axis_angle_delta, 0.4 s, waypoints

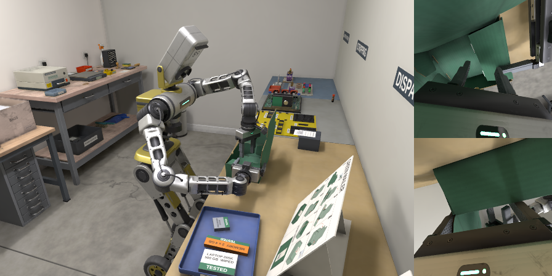R 471 -94 905, -1 100 -6, -100 -1 3, 110. L 441 -52 934, 0 1 -100, -55 -84 0, 56. Base. Camera 700 -1183 1538, -34 84 -42, 93 37 -2

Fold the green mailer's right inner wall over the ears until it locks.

right position: -0.1 0.1 -0.8; rotation: -0.42 -0.88 -0.24 1.6; gripper: 11.0
left position: 1.8 -4.6 -2.0; rotation: 0.00 -0.01 1.00 30.3
base: 0.0 0.0 0.0
